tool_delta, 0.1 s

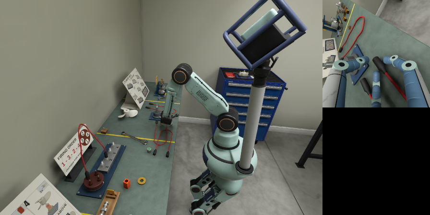R 65 831 1213, 6 62 78, -5 79 -62, 37, tips 0 -27 146, 23 13 147, -23 13 146. Base. Camera 857, 1 50 87, 100 -2 0

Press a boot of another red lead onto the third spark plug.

R500504506500500500501t500499500i500500500m500500500 B500500500
